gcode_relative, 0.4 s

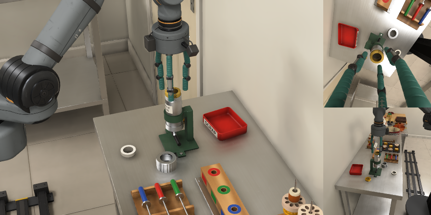R 572 128 198, 0 0 -100, -40 -92 0, 62. Camera 230 -1125 1031, 20 80 -57, 96 -27 -5

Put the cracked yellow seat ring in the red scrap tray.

G91 G1 X-0.1 Y-0.2 Z-1.8 A0.0 B0.0 C0.0 S34.8
